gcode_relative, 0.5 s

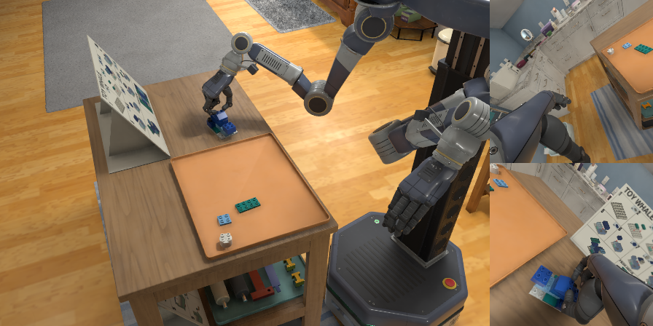R 450 -481 65, -1 0 -100, 100 1 -1, 11, tips 18 29 107, 18 64 108, 6 45 63, -10 43 56, -22 42 51. L 382 238 180, 0 0 -100, -100 0 0, 96, tips 15 12 123, 21 -106 124, 4 -106 125, -13 -107 122, -28 -104 102. Camera 1009 638 920, -38 -65 -65, -84 53 -5

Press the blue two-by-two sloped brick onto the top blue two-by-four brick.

T1 G91 G1 X-0.6 Y1.5 Z-10.9 A0.0 B-1.0 C-0.1 S0.0
